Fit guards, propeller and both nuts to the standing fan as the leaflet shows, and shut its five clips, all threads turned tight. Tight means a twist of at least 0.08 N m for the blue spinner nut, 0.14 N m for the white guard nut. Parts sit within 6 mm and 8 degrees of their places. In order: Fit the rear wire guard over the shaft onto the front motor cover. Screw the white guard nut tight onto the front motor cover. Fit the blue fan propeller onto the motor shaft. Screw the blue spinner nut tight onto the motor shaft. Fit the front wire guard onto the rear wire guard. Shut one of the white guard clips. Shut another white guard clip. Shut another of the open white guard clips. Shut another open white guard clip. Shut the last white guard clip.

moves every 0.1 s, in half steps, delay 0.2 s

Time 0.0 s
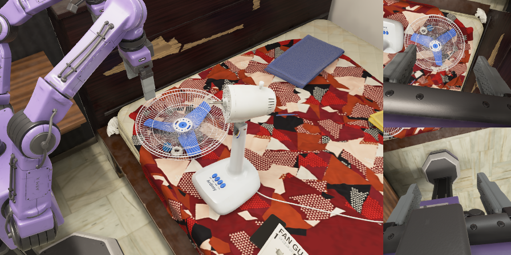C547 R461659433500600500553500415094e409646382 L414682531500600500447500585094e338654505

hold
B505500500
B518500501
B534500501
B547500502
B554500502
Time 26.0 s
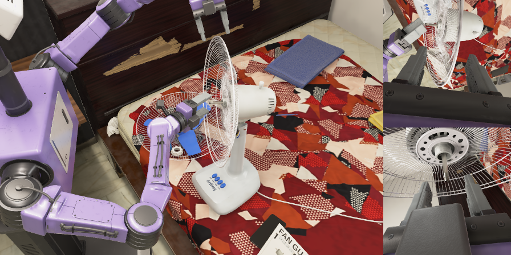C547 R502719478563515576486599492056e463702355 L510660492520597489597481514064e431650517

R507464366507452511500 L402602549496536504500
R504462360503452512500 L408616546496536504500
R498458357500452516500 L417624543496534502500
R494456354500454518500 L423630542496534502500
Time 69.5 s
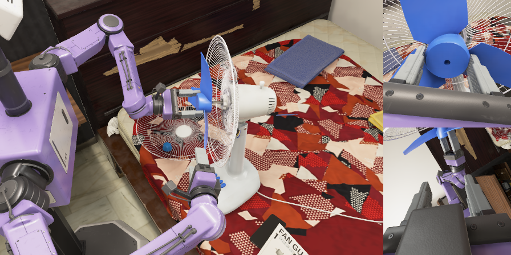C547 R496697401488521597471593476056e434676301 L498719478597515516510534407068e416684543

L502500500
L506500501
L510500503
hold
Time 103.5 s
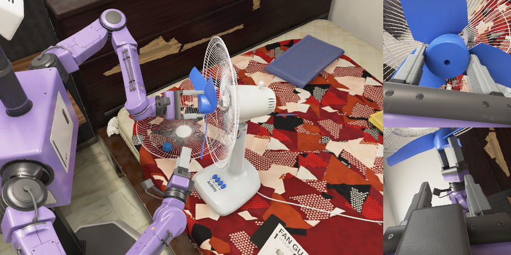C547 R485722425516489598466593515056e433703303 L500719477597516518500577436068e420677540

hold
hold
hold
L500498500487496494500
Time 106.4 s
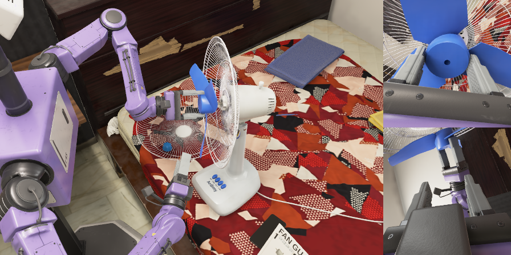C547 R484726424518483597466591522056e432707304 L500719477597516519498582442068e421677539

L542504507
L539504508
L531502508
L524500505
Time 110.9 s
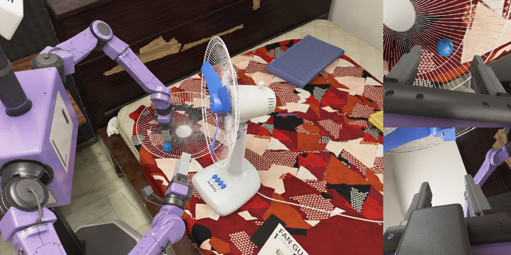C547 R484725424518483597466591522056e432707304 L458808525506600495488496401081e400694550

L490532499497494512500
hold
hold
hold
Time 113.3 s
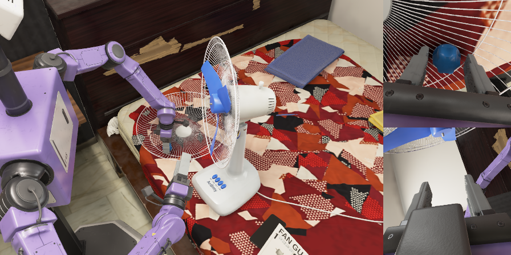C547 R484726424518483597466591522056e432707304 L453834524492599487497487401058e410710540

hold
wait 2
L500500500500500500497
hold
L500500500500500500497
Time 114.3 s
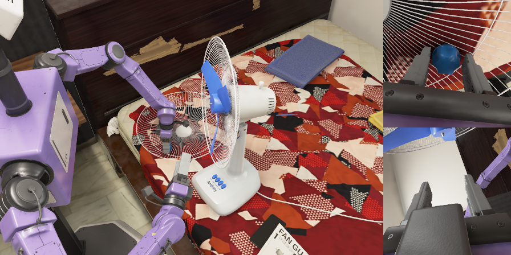C547 R484726424518483597466591522056e432707304 L453834524492599487497487401053e411711540

hold
L500500500500500500497
hold
L500500500500500500497
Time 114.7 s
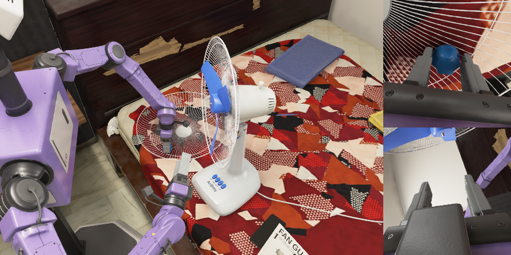C547 R484726424518483597466591522056e432707304 L453834524492599487497487401047e411710540

hold
hold
hold
hold
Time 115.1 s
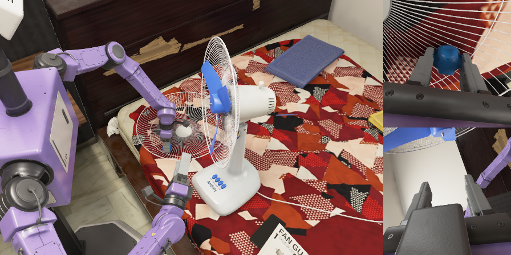C547 R484726424518483597466591522056e432707304 L453834524492599487497487401043e411711540

hold
R500496500 L500496500
R500484500e500484500 L500484500e494488501
R500464500e500466500 L500466500e494470501
R500444500e498448498 L500446500e494450503
R498432500e498438498 L500430500e495436506
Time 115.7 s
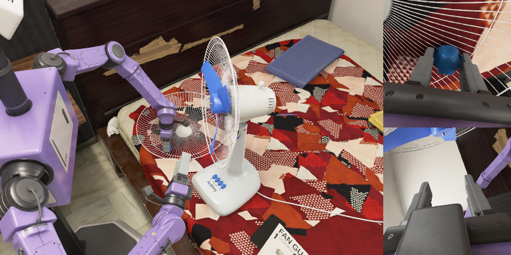C547 R484724424518483597466591522056e432706304 L453833524492599487497487401043e410710540

R498428500e498434498 L500428500e497430506
R500432500e500434498 L500432500e500432504
R500440500e500440500 L500440500e500440500
R500448500e500444500 L500448500e500446498
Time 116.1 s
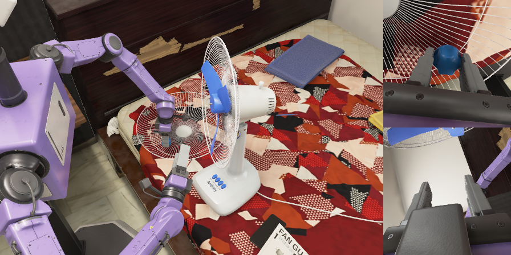C547 R484714424518483597466591522056e432698304 L453823524492599487497487401043e410702541

R500460500e500452502 L500460500e503456492
hold
hold
hold
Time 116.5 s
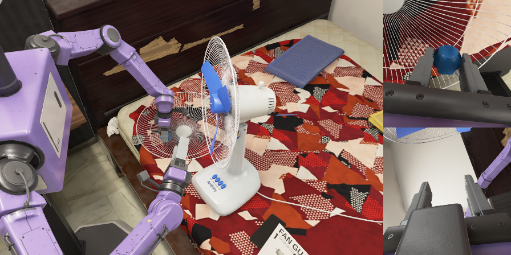C547 R484707424518483597466591522056e432689304 L453815524492599487497487401043e410693540

hold
hold
hold
R519484506495504509460 L506476499501498494500
R543470511490510519460 L515454496501496488500
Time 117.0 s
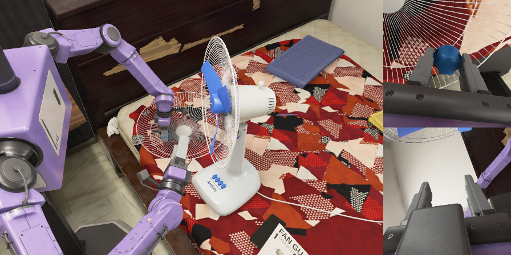C547 R484706424518483597466591522056e432687304 L453814524492599487497487401043e410691540

R569454516485514528460 L530432487502490478500
R581444515480518536500 L541420476504484468500
R585442514479522540500 L552412466504478460500
R581442509481526540500 L555408456503476456500
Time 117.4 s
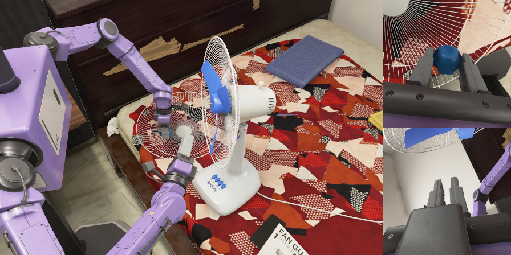C547 R491702426523490597458589519000e434685304 L456808524499599488499488401043e408687543

R574448508483528540500 L558406448501474454500
R563454509485530541500 L559406444499474454500
R553462512487532541500 L559404442497474453500
R545470513489532541500 L557402442497474453500
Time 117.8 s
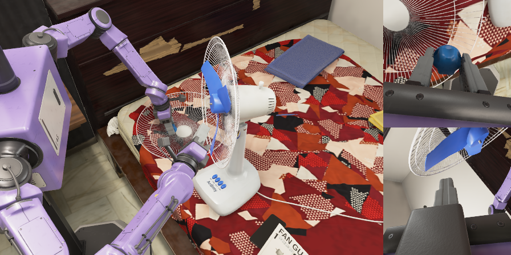C547 R503693428536506593442580517000e440676306 L464794517522597492508490401043e402680548

R535476514492534539500 L555400442495474451500
R526482515494534540500 L553398440495474451500
R520488516494536538500 L551394437493474451500
R516494518496536538500 L547392437493474453500
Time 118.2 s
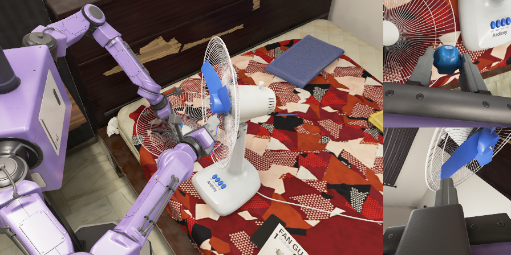C547 R509689430547518587431569523000e444670309 L471782510543590495518486403043e396678551

R512500519498538536500 L543388436493474453500e494512499
R508504521500538536500 L539388436493474453500
R505512525500538536500 L538384434491474453500
R509518529500538534500 L536382434491476451500
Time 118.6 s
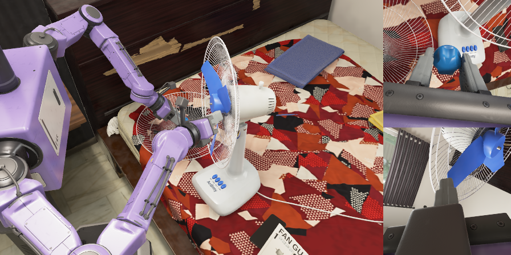C547 R512688433558532575423553537000e448671313 L480763499566575501527477407043e394678551

R518524534501530526500 L532380433491476451500
R530528538500522518500 L529378435489478451500
R538530538 L529378437489478451500
R542530539 L531378437489480451500e549526473
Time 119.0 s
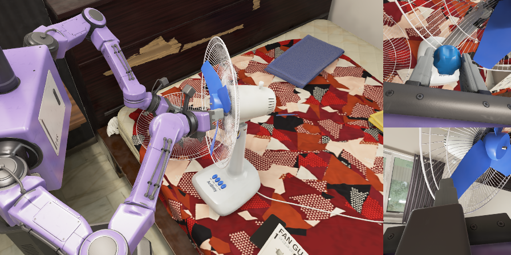C547 R514690438564543564424540551000e454671321 L485745489582556508532466412043e397681550

R542530539500504502500 L537382444489482451500
R540528537 L544394453491484453500
R529522527 L554420468493488457500
R516512516 L560448483496492463500
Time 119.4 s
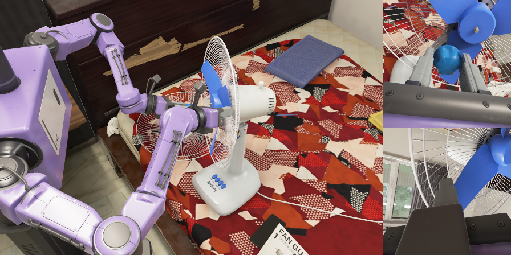C547 R520694443565545561424537554000e459673329 L489729481592537514531454417043e404684546

L547472493499496474500
L528486497
hold
hold
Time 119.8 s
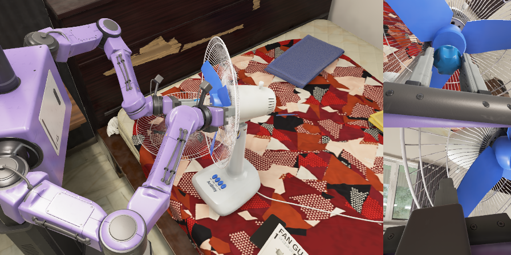C547 R523697446566545560425537554000e460674334 L498718477597517518524446420043e411687541

hold
hold
hold
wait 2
R500500498
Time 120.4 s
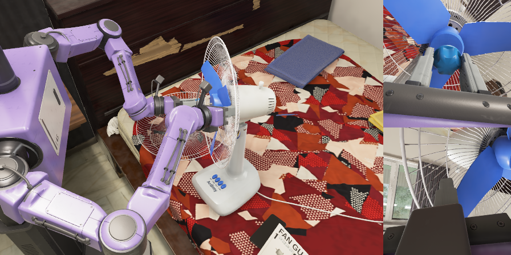C547 R523697446566545561425537554000e460674334 L499718477597515518523445419043e412687540

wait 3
L512502501500498500500
L522506504
L528506505
L526506505
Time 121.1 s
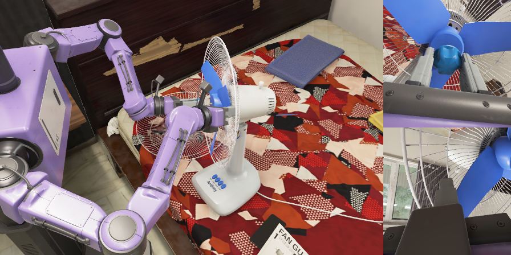C547 R523697446566545561425537554000e460674333 L499718477597515518523445420043e412687540

L522504504
L520504504
L518502504
L516502502
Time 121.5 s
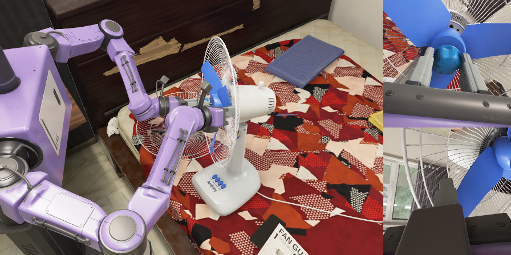C547 R523697446566545560425537554000e460674333 L503719478597515519524445420043e414688539

L512502501
hold
hold
hold
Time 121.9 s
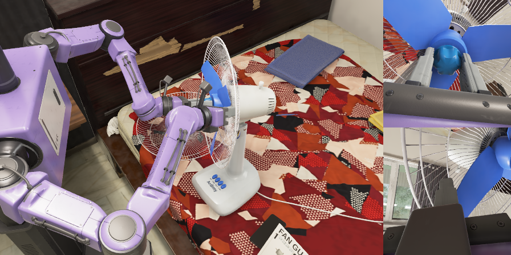C547 R523697446566545560425537554000e460674333 L506719478597515519524445420043e415687539

R502500500
hold
L502500500508500503500
L502500500545506509500
L502500500589514518500e512480499
L502500500624520524500
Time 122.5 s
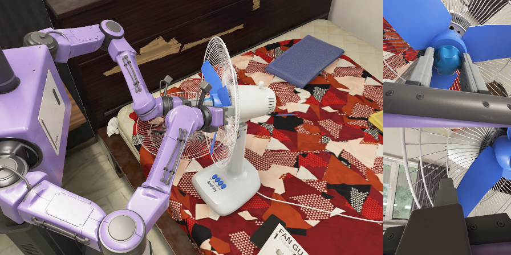C547 R523697446566545561425537554000e460674334 L506719478597515519524447419043e415687539

L502500500642522528500
L502502500650522529500
L502502500652524529500e525460493
L502500502654524529500
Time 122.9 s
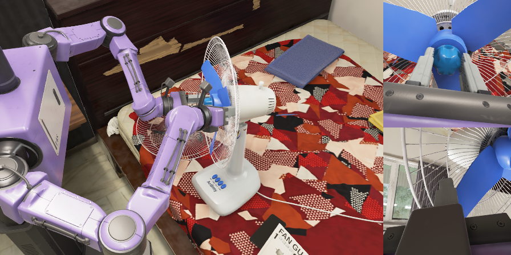C547 R523697446566545560425537554000e460674334 L506719478597515519518506402043e417684539

L502500502654524529500
L502500502654524529500e528454487
L502500502654524529500
L502500502652524529500
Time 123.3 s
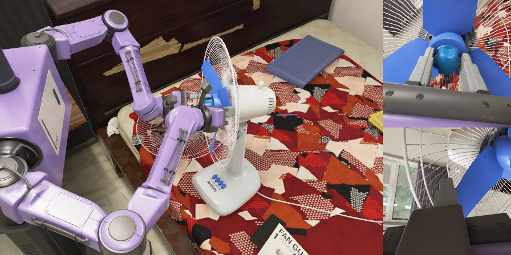C547 R523697446566545560425537554000e460674334 L506720478597515519500577436043e421677537

L502500502652524529500e528446481
L502500502652524527500
L502498502654524527500
L502498502654524529500
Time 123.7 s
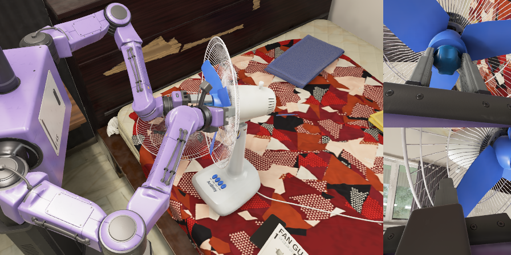C547 R523697446566545560425537554000e460674334 L506720478597516518482598511043e425669535

L502498502654524529500e533430459
L502498502652524529500
L502498502652524527500
L502498502652524527500
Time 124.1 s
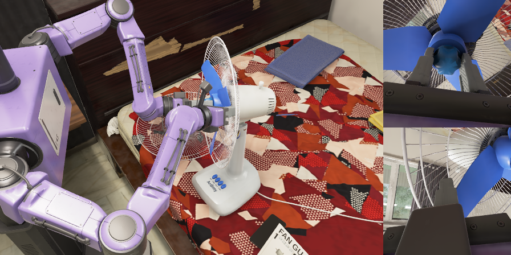C547 R523697446566545560425537554000e460674334 L506720478597516518476555580043e431659530

L502498502654524527500e533420419
L502498502654524529500
L502498500654524529500
L504498500652524529500e522430392
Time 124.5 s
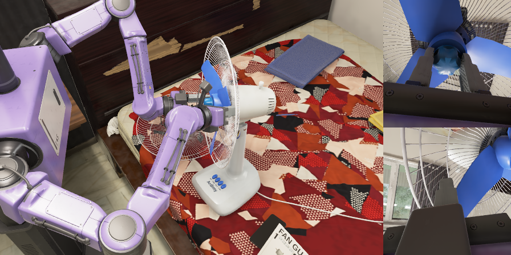C547 R523697446566545560425537554000e460674334 L506720478597516519483487598043e436648520

L504498500652524529500
L504498500652526529500e509442380
L502498500652526529500e504452374
L502498500652526529500
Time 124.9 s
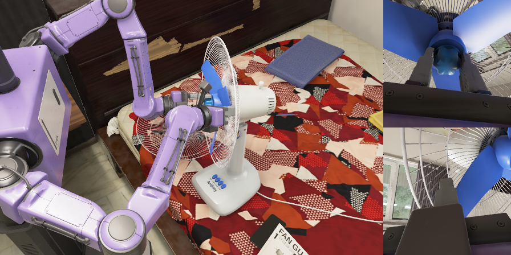C547 R523697446566545560425537554000e460674334 L506720478597516519504414550043e440637504

L502498500652526529500e493470366
L502498500654524529500
L502500500646524527500e482492371
L502500500608518520500
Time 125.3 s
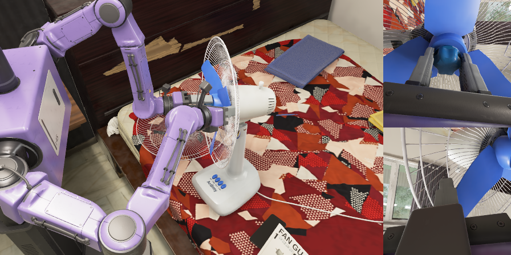C547 R523697446566545560425537554000e460674334 L506720478597516519521406472043e440630485

hold
L502500500
L502500500510502501500
hold
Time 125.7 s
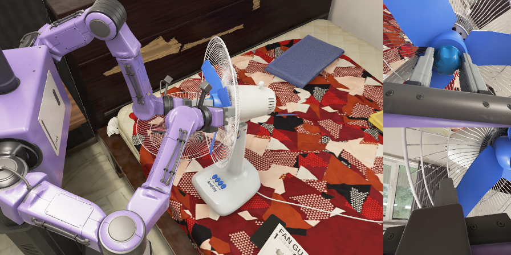C547 R523697446566545561425537554000e460674334 L506720478597516520525438425043e438628469

hold
hold
L502500500498500500517
hold
hold
